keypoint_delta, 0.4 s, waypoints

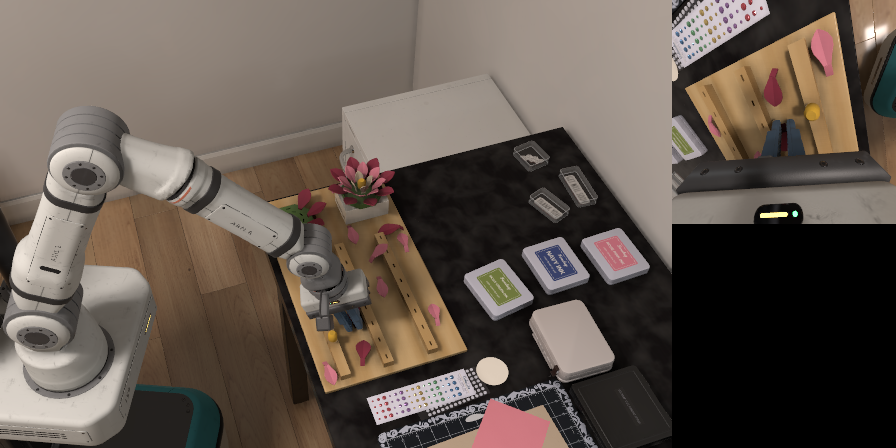R 9 1231 812, 31 95 2, -95 31 -6, 8. Base. Camera 1258, -1 76 65, 100 2 0

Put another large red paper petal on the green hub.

R502493501493502499502499499 B500500500
